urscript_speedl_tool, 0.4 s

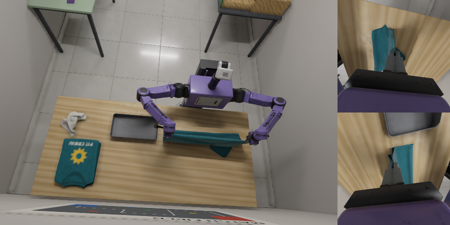R 128 1482 416, 0 100 0, 6 0 100, 4. L 753 1481 379, 0 100 1, -6 1 -100, 4. Base. Camera 2479, 9 92 37, 100 -10 0

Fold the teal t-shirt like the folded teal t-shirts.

speedl(in_tool([0.001, -0.074, 0.081, 0.00, 0.00, 0.00]), a=5) # right
rq_move(255) # right
speedl(in_tool([0.000, 0.074, 0.080, 0.00, 0.00, 0.00]), a=5) # left
rq_move(255) # left
set_base([0.000, 0.000, 0.000])
